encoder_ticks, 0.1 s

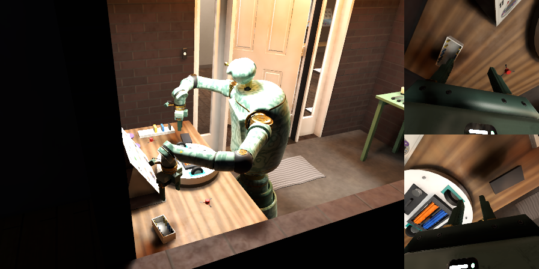R joints 100 42 -86 117 -127 114 49, 444 -158 167, 0 0 -100, -21 -98 0, 36. L joints 101 65 -90 89 126 -110 13, 521 420 153, -1 0 -100, -72 -69 1, 80. Torso joints 260. Base. Camera 537 1465 1022, -12 -87 -49, -99 12 3
3185,2525,1071,3377,605,3346,2607,36,3198,2784,1025,3057,3485,791,2200,80,260,0,0,2048

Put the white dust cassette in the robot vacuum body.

3176,2613,1097,3395,596,3373,2729,36,3145,2756,1061,2900,3445,816,1973,80,260,0,0,2048
